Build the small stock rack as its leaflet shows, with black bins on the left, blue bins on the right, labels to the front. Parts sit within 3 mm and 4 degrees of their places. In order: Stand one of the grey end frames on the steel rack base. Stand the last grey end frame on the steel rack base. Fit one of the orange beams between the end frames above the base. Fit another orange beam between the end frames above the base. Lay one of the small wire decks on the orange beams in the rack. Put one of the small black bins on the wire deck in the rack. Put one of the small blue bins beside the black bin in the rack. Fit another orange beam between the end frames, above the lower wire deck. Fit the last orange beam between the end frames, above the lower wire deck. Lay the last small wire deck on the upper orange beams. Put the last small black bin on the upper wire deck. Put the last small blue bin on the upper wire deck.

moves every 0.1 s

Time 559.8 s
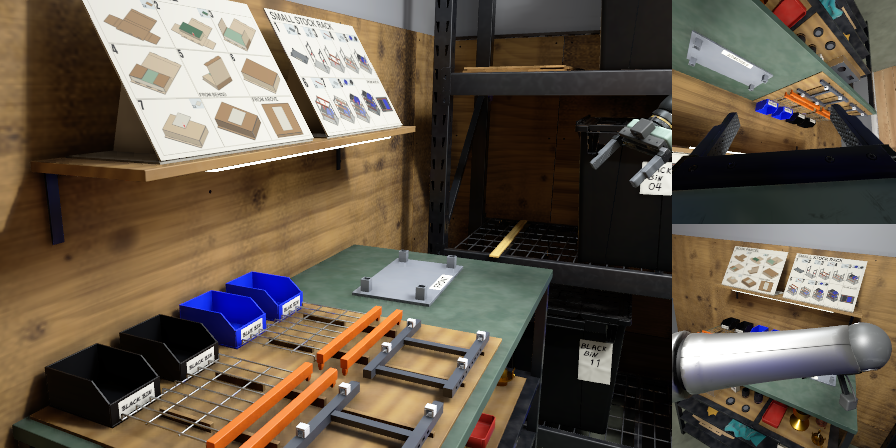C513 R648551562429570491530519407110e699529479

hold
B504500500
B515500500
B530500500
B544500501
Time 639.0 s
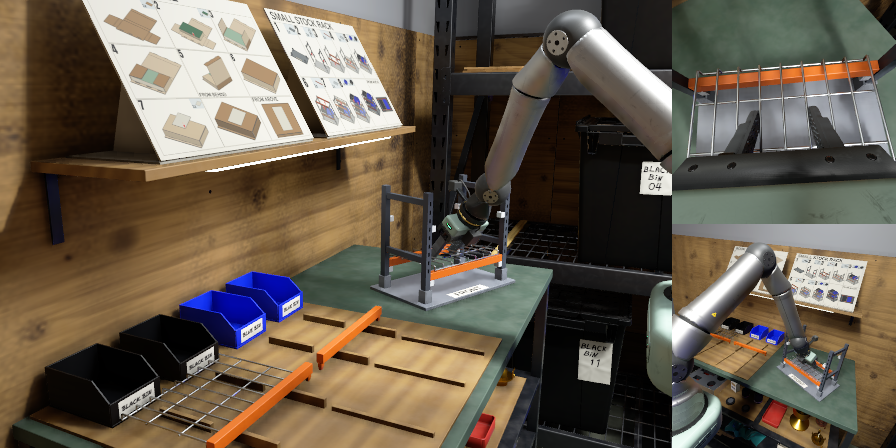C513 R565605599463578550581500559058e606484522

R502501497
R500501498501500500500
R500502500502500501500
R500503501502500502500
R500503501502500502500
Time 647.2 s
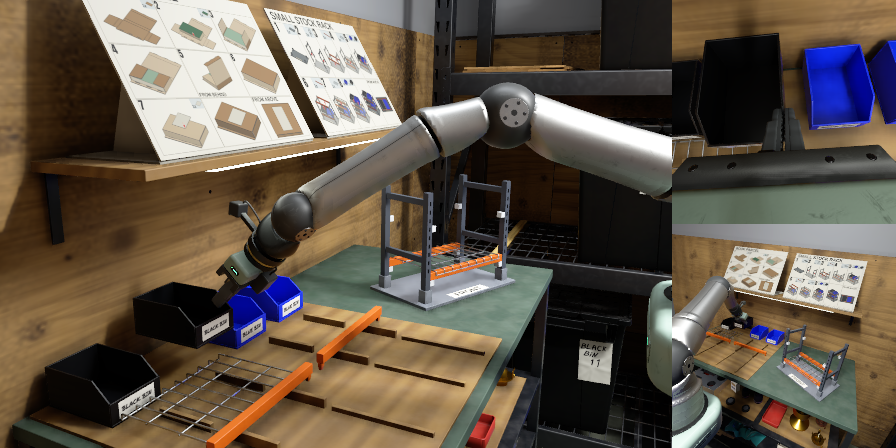C513 R448596495439572532547500588002e566515479

hold
hold
R508494502e505489504
R517487504
R528478507500501500500
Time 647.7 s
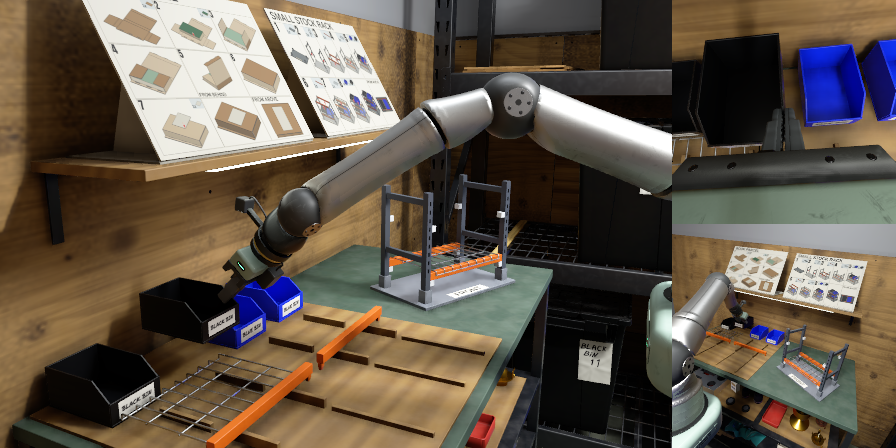C513 R452594496439572533547500588002e568510480

R536473508500502500500
R540471510500502500500
R542471512500503500500
R542472514
R542472514500503499500
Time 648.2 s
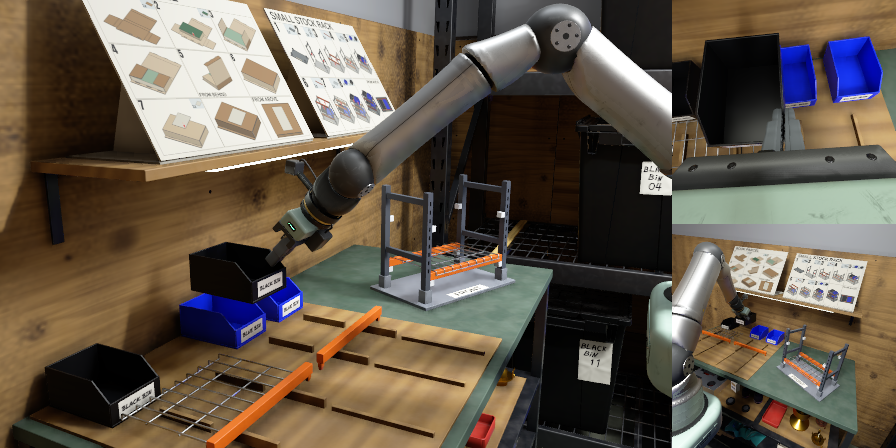C513 R473578502440572535550500586002e584485477

R542473516500503499500
R542474517500503500500
R543474518500503500500
R543475519500503500500
R542477521500503500500
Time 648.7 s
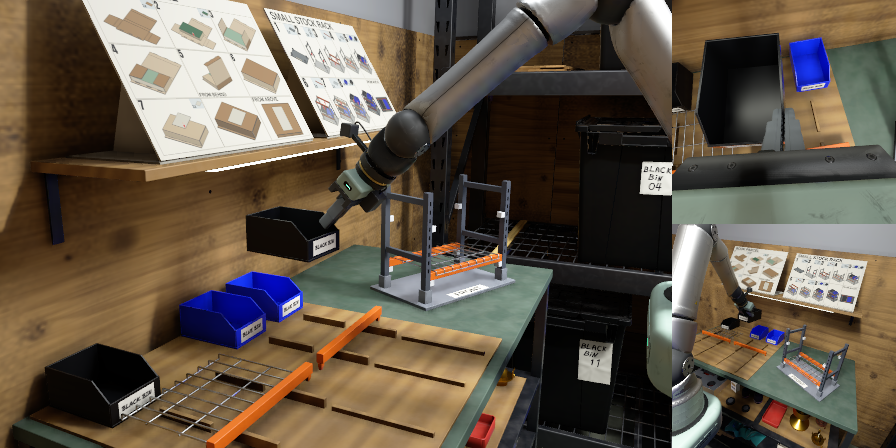C513 R497564511442572538555500584002e604468477

R542477522500504500500
R542478522500504500500
R542479524500504499500
R542481526500505499500
R542482527500505500500
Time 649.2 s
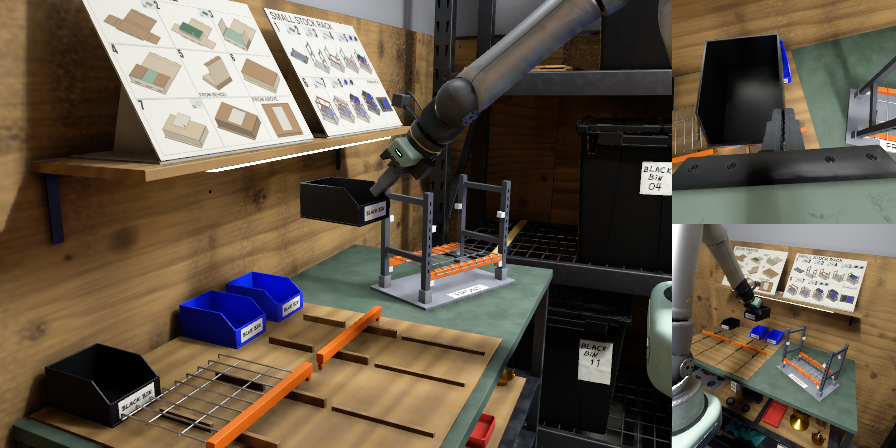C513 R521552524445572542561500579002e625458479

R541483527500505500500
R541485529500505500500
R541487530500505500500
R541488531500506500500
R540489533500506500500
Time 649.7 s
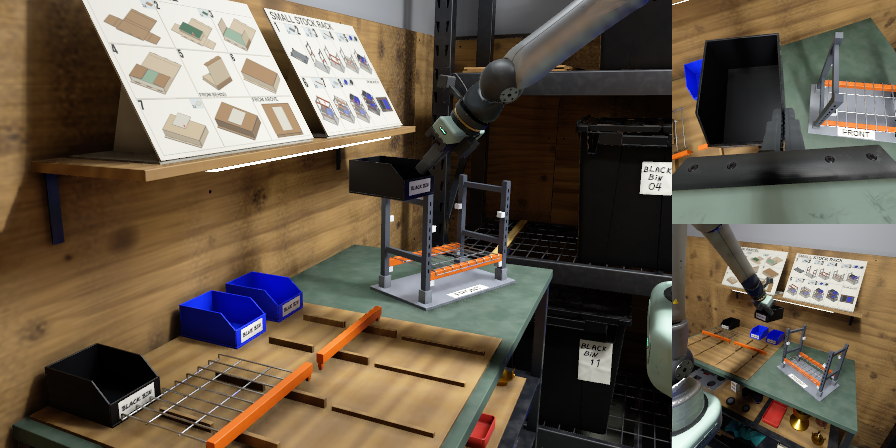C513 R544544540449572548569500573002e643454477

R539492534500506500500
R539495536501506500500
R539497537501506500500
R537500538500507500500
R535503538500506500500
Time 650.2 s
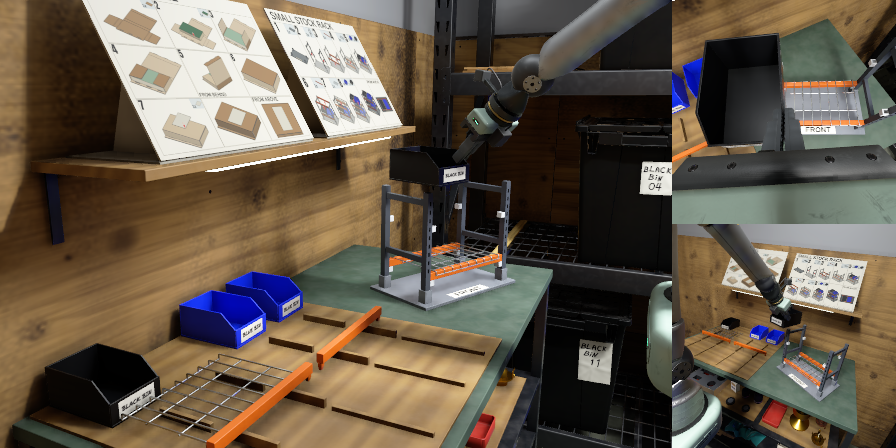C513 R566542560455572553577500564002e650453476

R529507535500504500500
R524510531500503500500
R519511528501502500500
R514512523
R510514518500500500500
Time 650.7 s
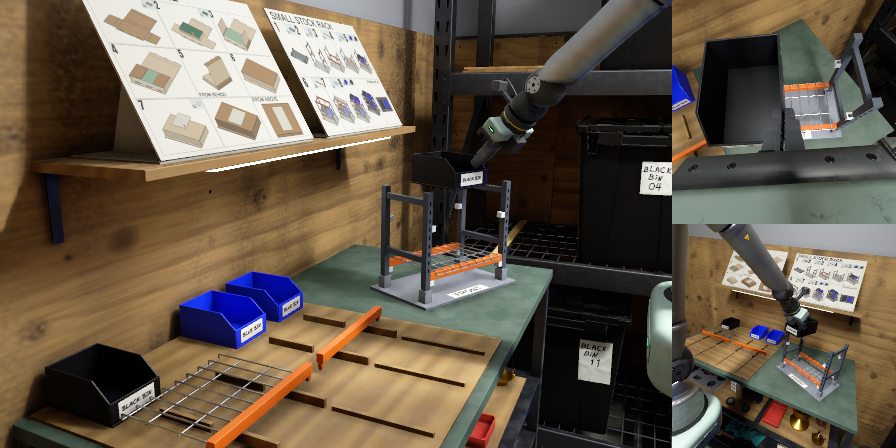C513 R579547576458572556580500560002e646454482

R508514517
R507514516
R504517515
R500521514
R498524513
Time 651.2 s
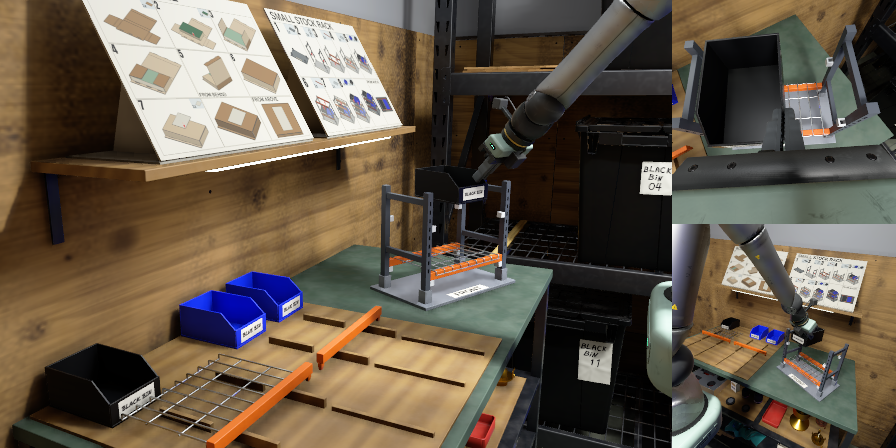C513 R582557585459572556580500560002e647457496

R496526511
R489534508
R482543504
R477545499
R478541495
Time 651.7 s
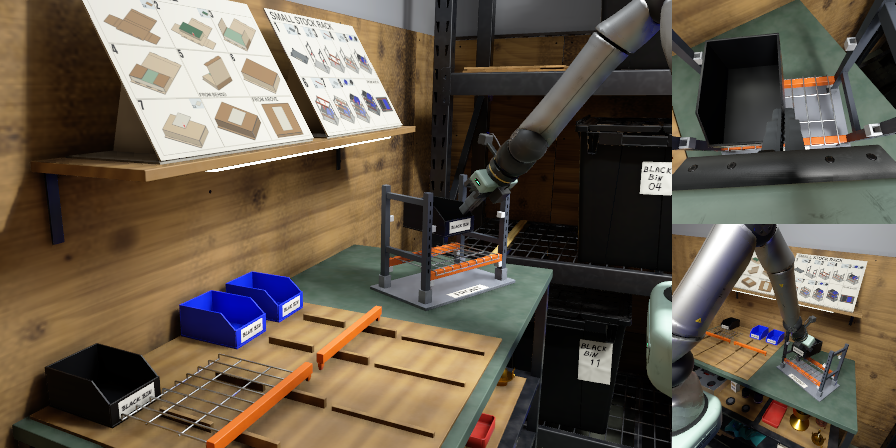C513 R575578589458572556580500560002e646467520

R487532496
R496523499
R500512500
hold
hold
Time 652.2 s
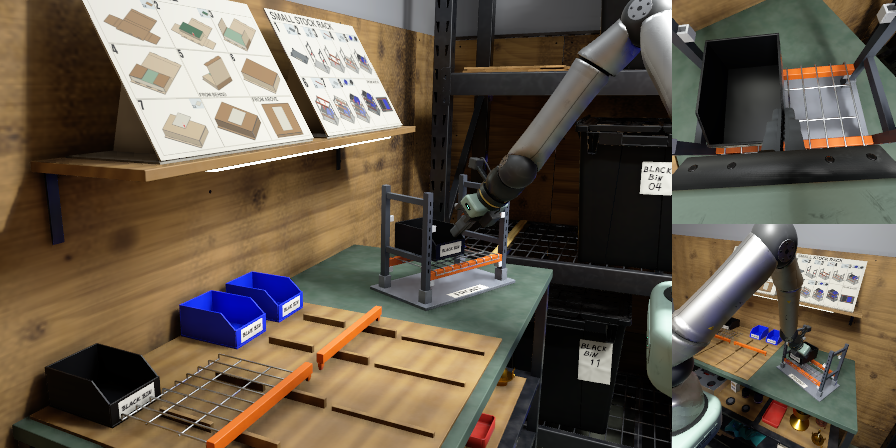C513 R571589588458572556580500560002e644474530

hold
R501505499
R501510498500501500500
R501511499
R500510500
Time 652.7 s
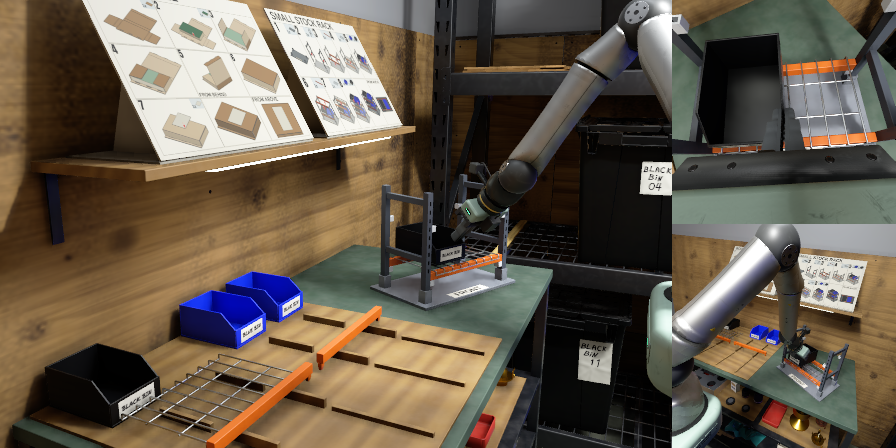C513 R571592587459572556580500559002e644476533

R500506500
hold
hold
hold
R500500500500500500514
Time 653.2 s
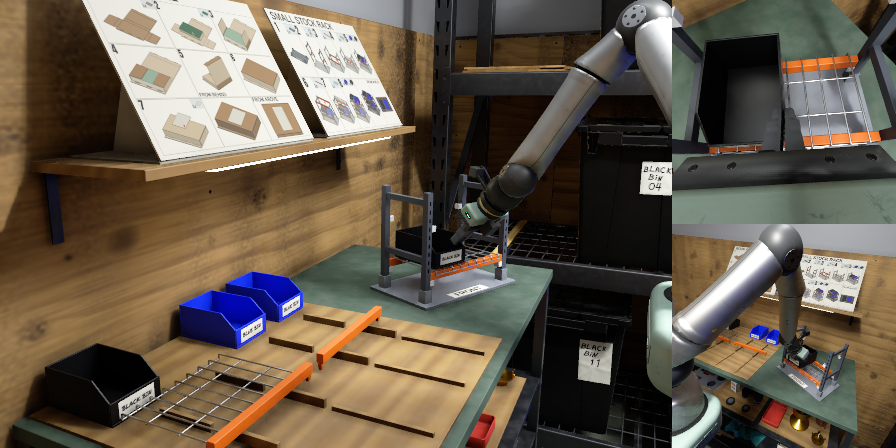C513 R571594587459572556580500559007e644477534

R500500500501500500508
hold
R502496498
R503492496
R504489495
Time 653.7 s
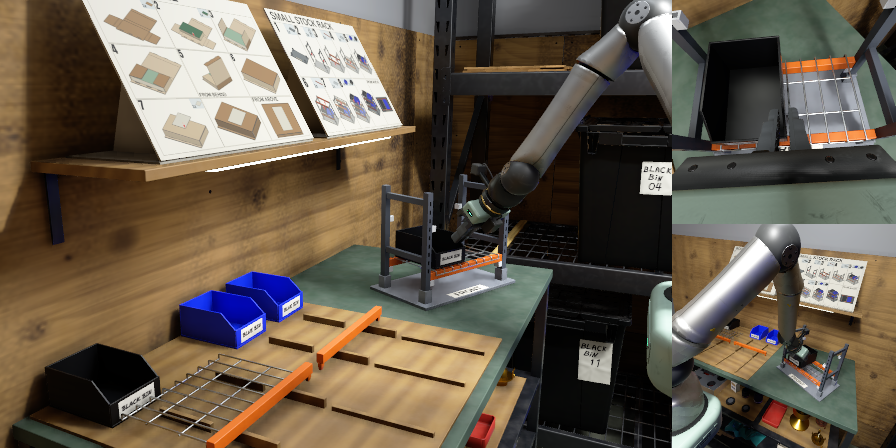C513 R572591586459571557580499559010e644476532

R504487494499500500500
R503479489499499500500
R501470484501498501512
R497463477501497501500
R492459473501496501500
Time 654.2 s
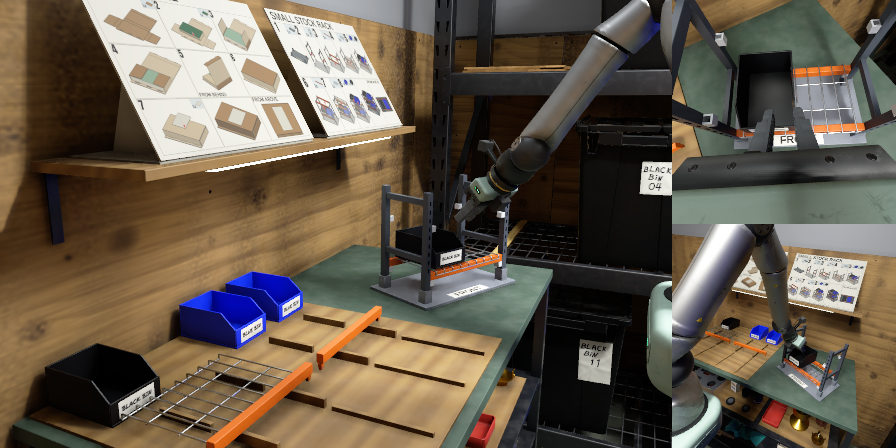C513 R572576577456571555578500562022e646465517

R485458469501495502500
R481461468501494502500
R476466467502494502500
R470471466502495502500
R465479466501495501500
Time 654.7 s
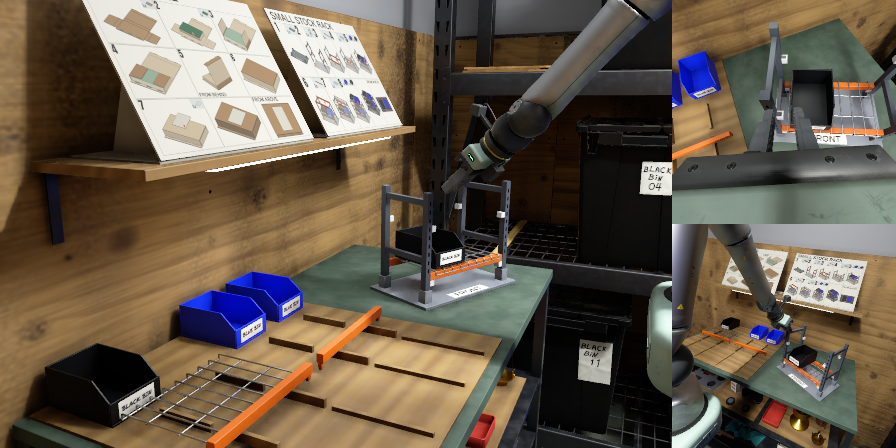C513 R559556559448567553572501570022e645456491

R460486467501495501500e491498491
R456494469501496502500
R455502472501496502500
R453508474502496502500
R454513476501496502500
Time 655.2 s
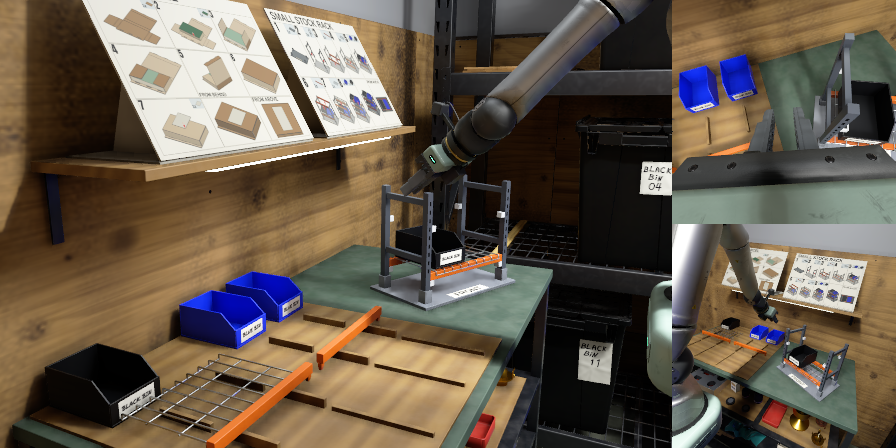C513 R534557543442564550566501575022e635458495

R454518479501496501500
R454521481501496501500
R454524483501495502500
R456526484502495502500e462530528
R457528486502496502500
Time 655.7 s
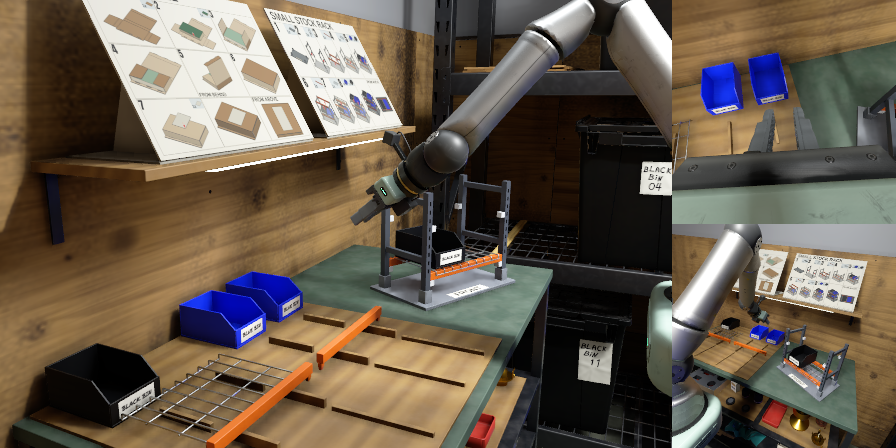C513 R509570533437562546559500581022e615471510

R457529487501495502500
R457530488501495502500
R458531490502495502500
R458532491502495502500
R459533491501496502500
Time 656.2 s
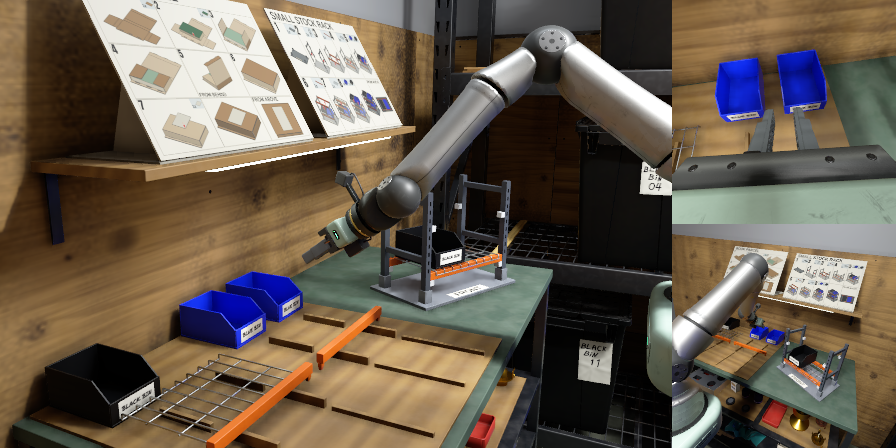C513 R485587527431559542552500585022e594491517

R460533492501496502500e469543505
R461531493501495502500
R470525495501496502500
R480517496501497502500
R490507499
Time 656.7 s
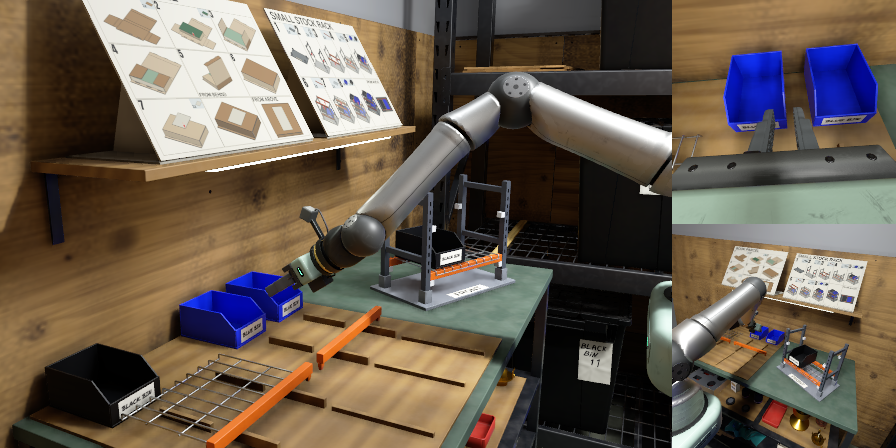C513 R468601523427556539547500588022e580510517

hold
R500500501
hold
hold
hold
R497506502
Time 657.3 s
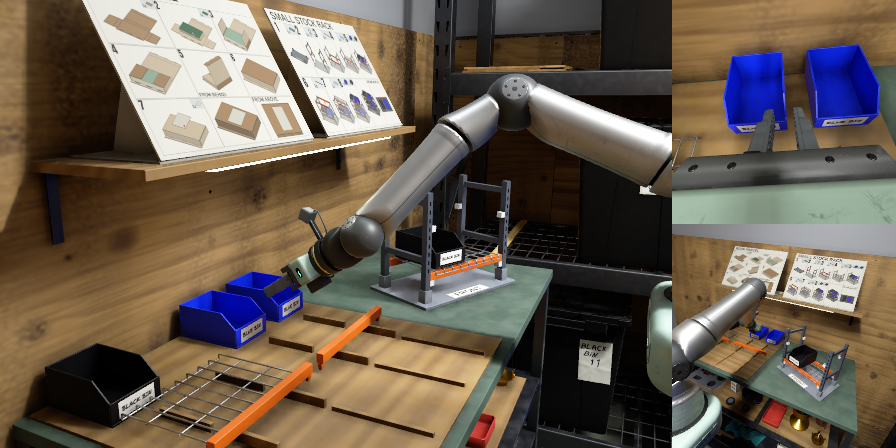C513 R468601524427556539547500589022e580511517

R493513504
R489519505
R488522506
R487520506
R488515506
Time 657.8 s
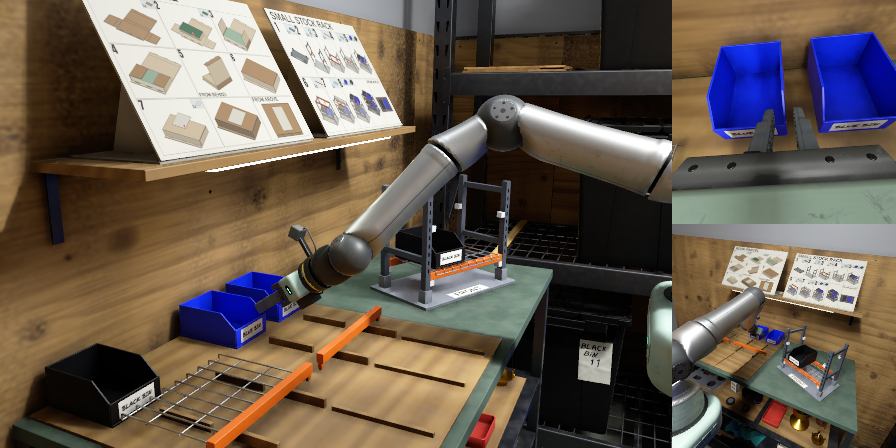C513 R462611527427556539547500589022e575521516

R491510505
R493507504
R496503502
hold
hold
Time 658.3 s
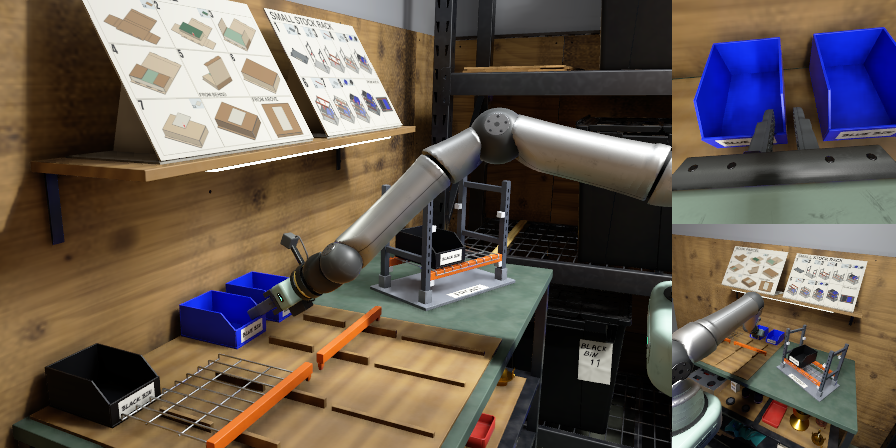C513 R459614528427556539546500589022e573526515

R500500500500500501478
hold
hold
hold
R500498500e501501503
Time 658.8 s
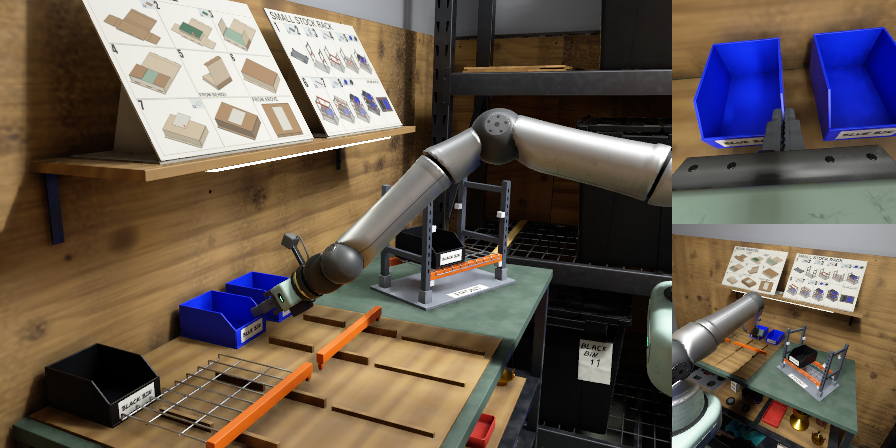C513 R459614528426555539546500589003e573526516

R500491500
R502482500
R510473498
R516468496
R516471496
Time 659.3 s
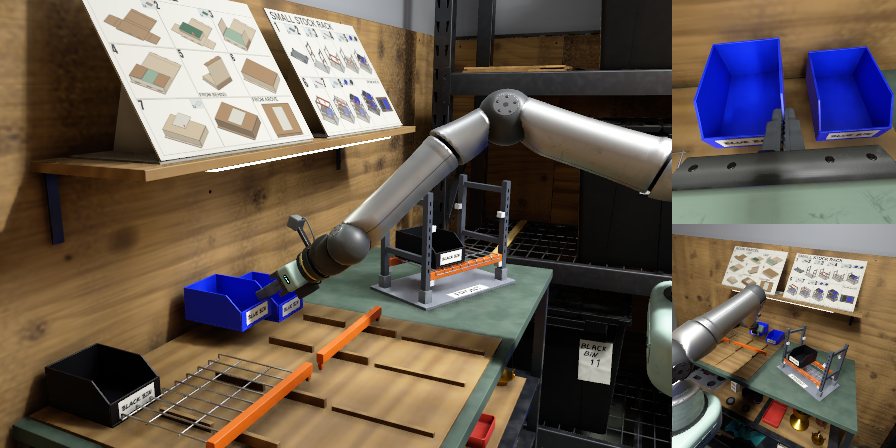C513 R463603527426555539546500589002e577516517

R512481496
R506491498
hold
hold
hold
hold
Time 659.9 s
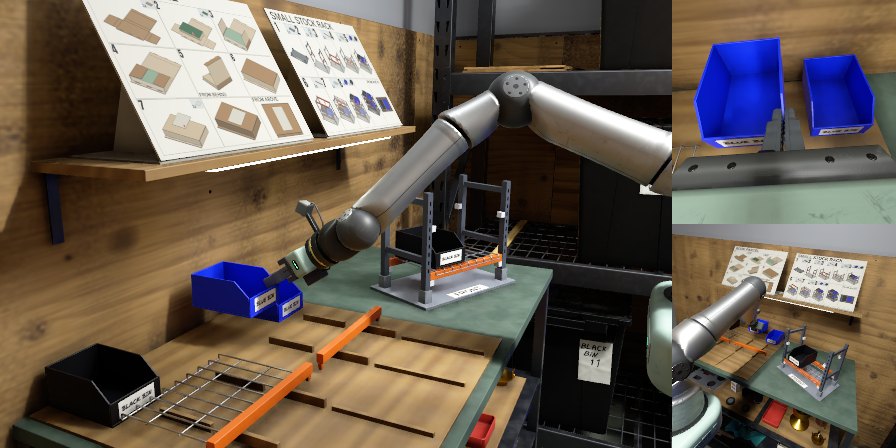C513 R466598526426556539547500589002e580510516

R508492503501501500500e506494505
R517484507502503501500
R527475513504504502500
R535469515505505502500
R540466516505505502500
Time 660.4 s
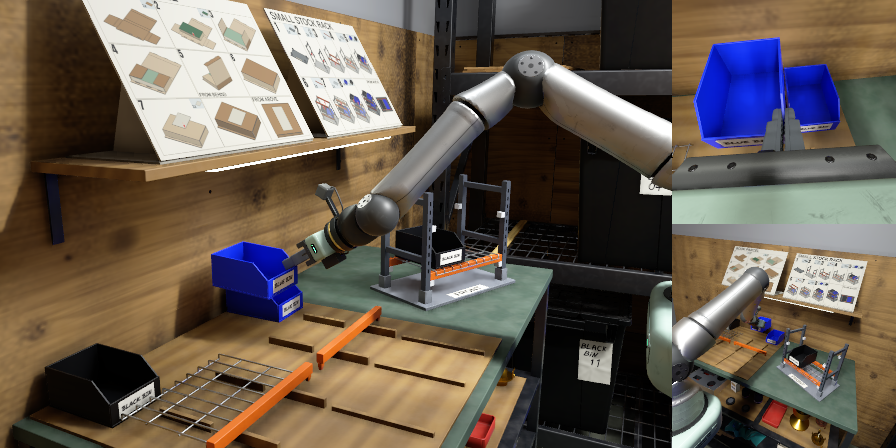C513 R478588531428552546551496586002e588499518

R541466517504505501500
R541467518504505501500e532465498
R543468518504506501500e533467496
R544470518503506500500e535467492
R544470518502505500500e536468489
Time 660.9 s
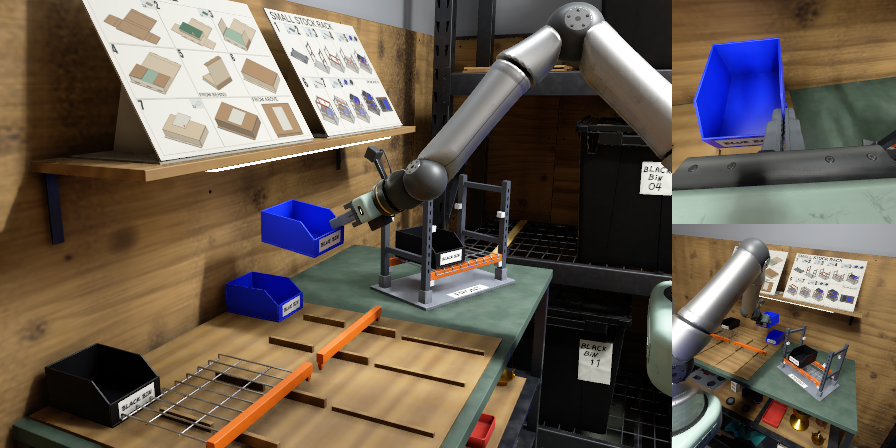C513 R502570541432547556559491580002e606480516

R544471518501504500500e538469486
R545473518501504500500e538471483
R546474518501505500500e538473480
R547475519500505500500
R547477519499504500500
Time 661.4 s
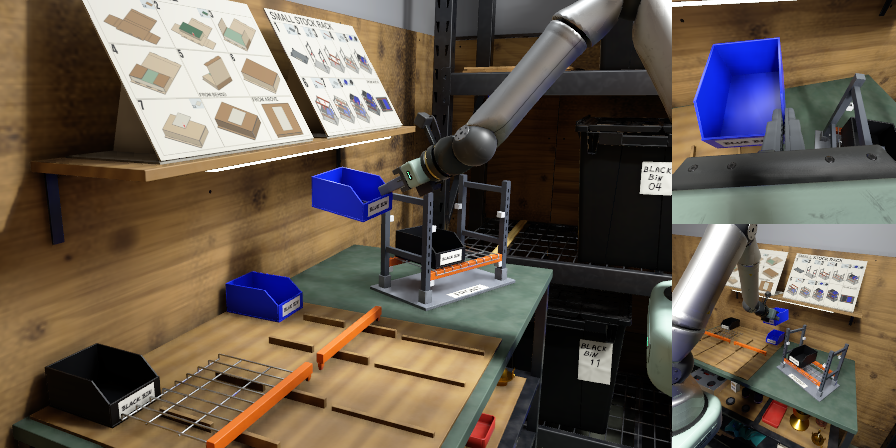C513 R527555550437546562566490575002e627464506

R547479519499504500500
R548481520499504499500
R549484520499503500500
R550486521499503500500
R549489521499503500500
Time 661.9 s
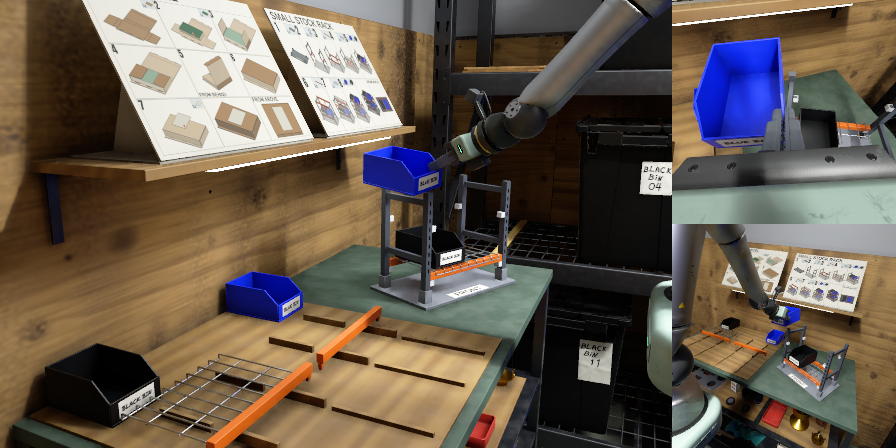C513 R554545561441548565570491571002e644455487

R549493521499503500500
R550497522498503500500
R550503522498503500500
R549509522498503500500
R547517522498503501500
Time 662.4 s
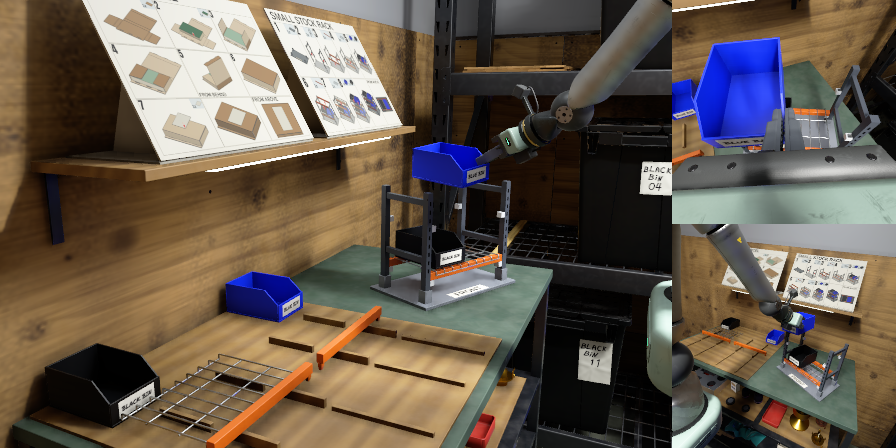C513 R582545573444550566574493567002e650453478

R543524522497503501500
R538532520497504500500
R532539518498504500500
R525545516498503501500
R520549514497503501500e510519558
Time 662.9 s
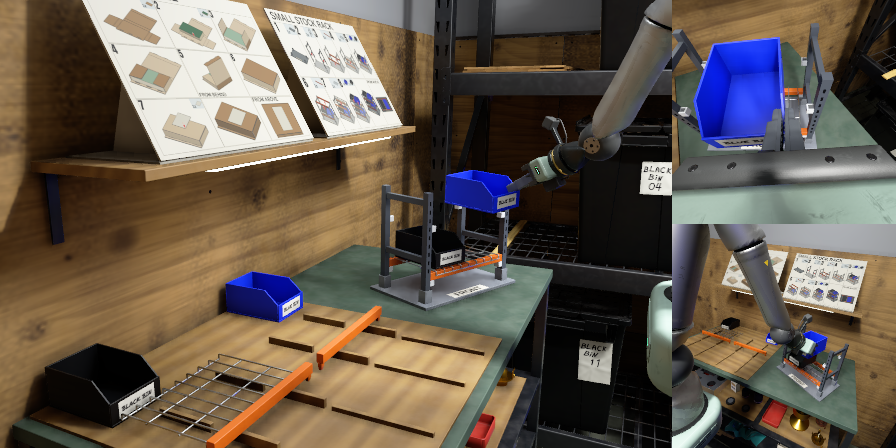C513 R602564584448553567578497563002e653457500

R515552510497503500500e509524559
R509550510497503500500
R495538517498502501500
R484524525
R480516526
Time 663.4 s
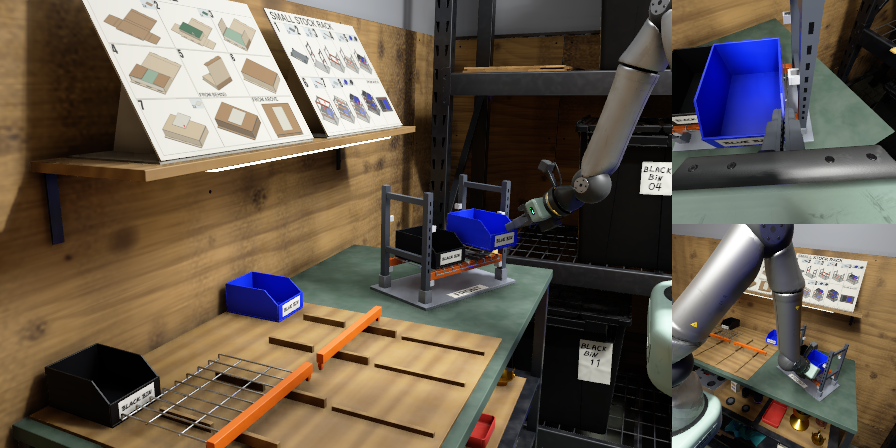C513 R603587593450555567580501560002e654471528

R480512525
R483509522
R487507517
R493504509
hold
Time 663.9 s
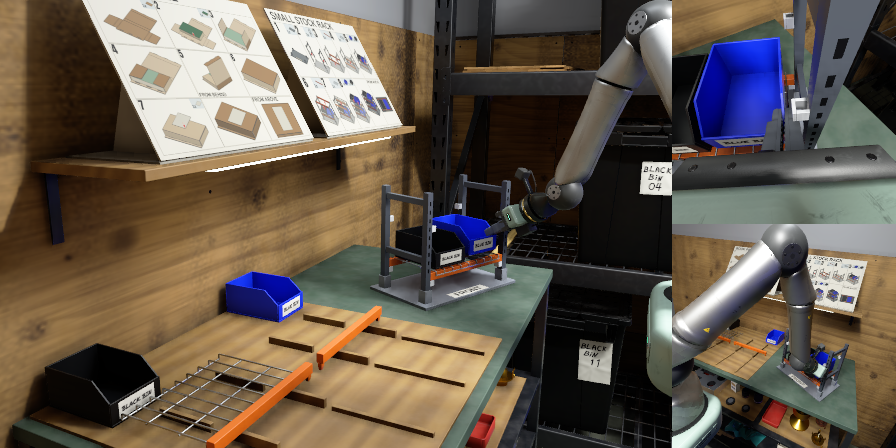C513 R595593603450555567580500560002e650478536

hold
hold
hold
R499503499
R499506499
R499507500
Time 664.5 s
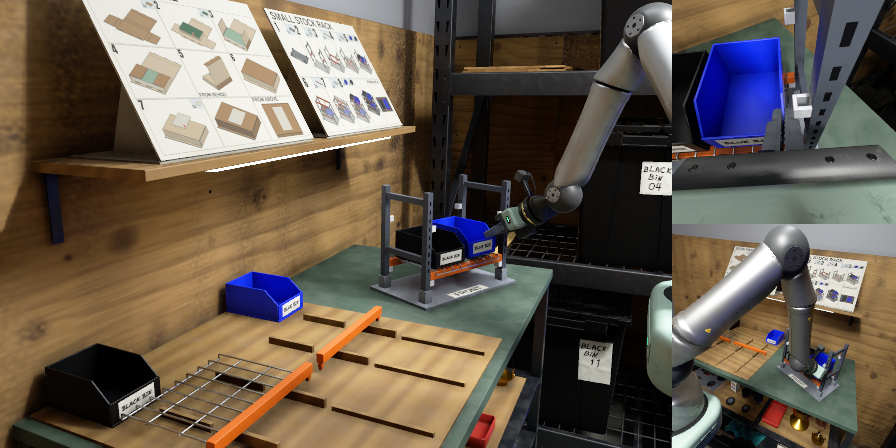C513 R595594603450555567580500560002e649479537

R500506500
R500504499
hold
hold
hold
R500501500500500500514
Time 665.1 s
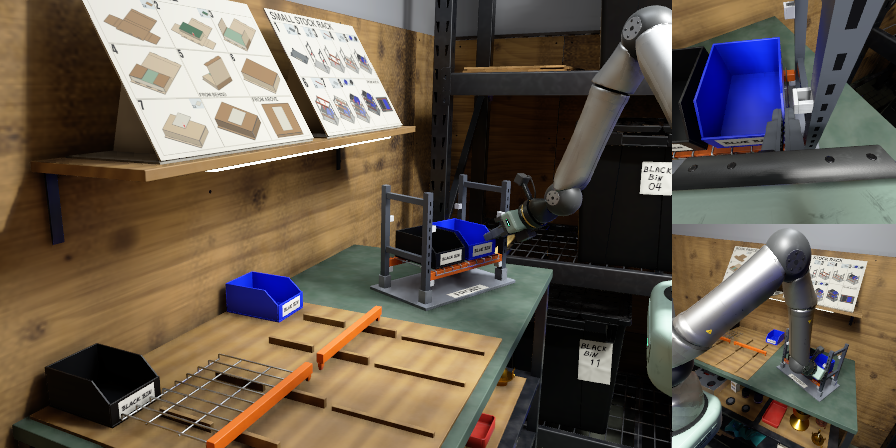C513 R595596603450555567580500560002e649480538

R500501500500500500508
hold
hold
R501499499
R503496496
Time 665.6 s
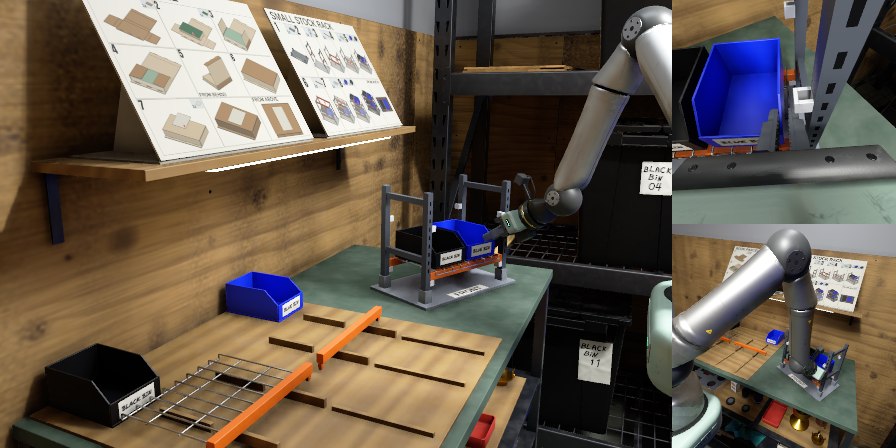C513 R595596603450555567580501560010e649480538

R505493493
R506491492
R508489491
R510486486
R509487484499502501500
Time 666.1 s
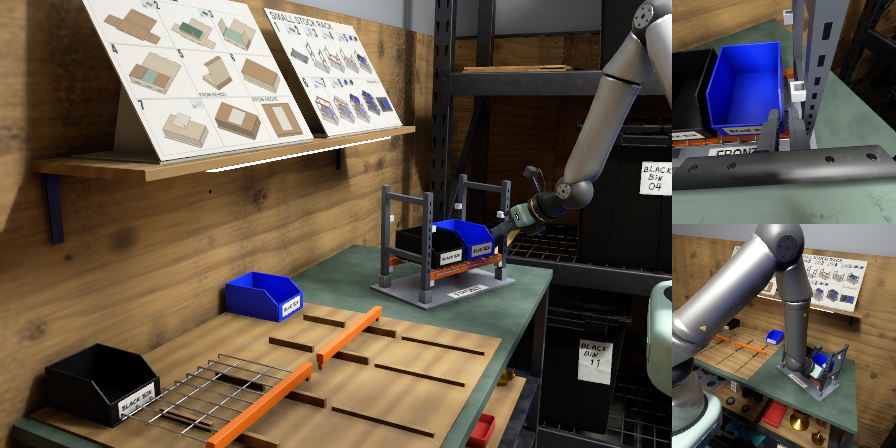C513 R599590597450555567580500559010e651474532

R505493486497505502500
R499501489494509503518
R491506489491512504500
R485507487489512505500
R482505484487511505500
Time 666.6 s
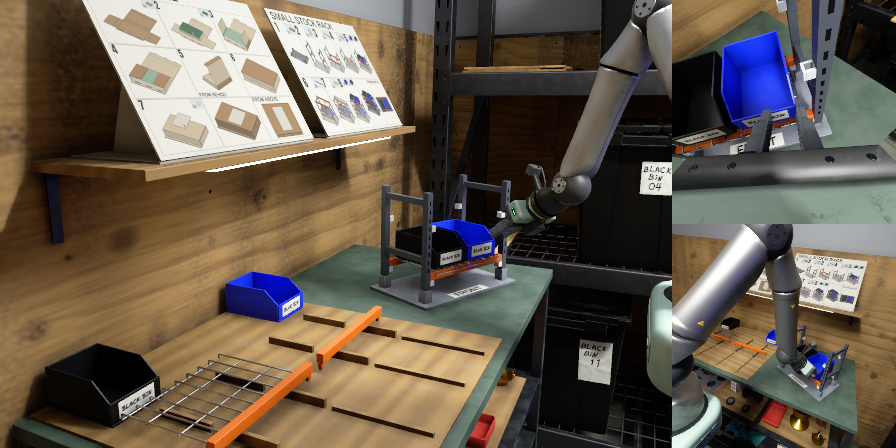C513 R596590590458561567589513544028e647471527

R479501481486510505500
R474499476485509505500
R471497471483507504500
R469495467483506503500
R467495464484505502500
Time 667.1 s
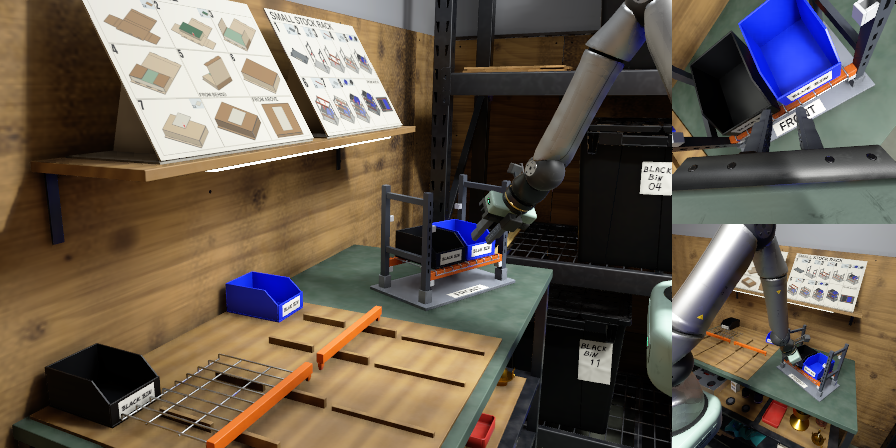C513 R582590576462576553592531522028e638466517

R464495462484504501500
R466495464485503501500
R472496469488502501500
R476497474490502500500
R475498474491502500500
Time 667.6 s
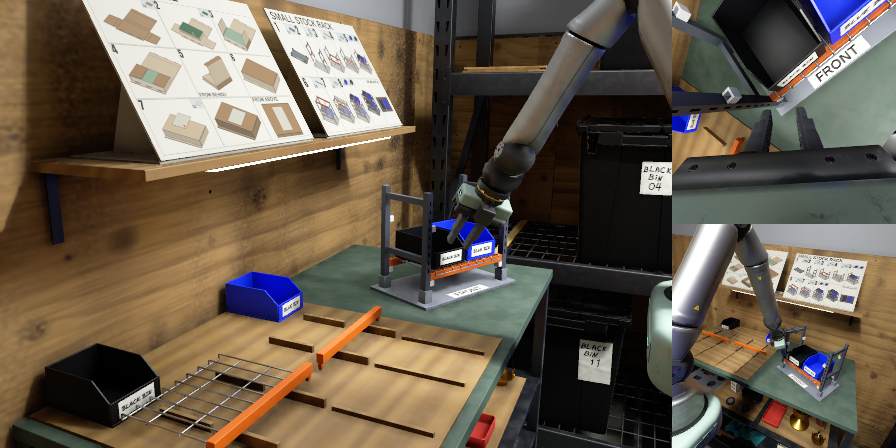C513 R565587557463586535593537507028e625463502

R473498471491502500500
R474499471490502499500
R470499467489502499500
R465500462488502499500
R463502460486502499500
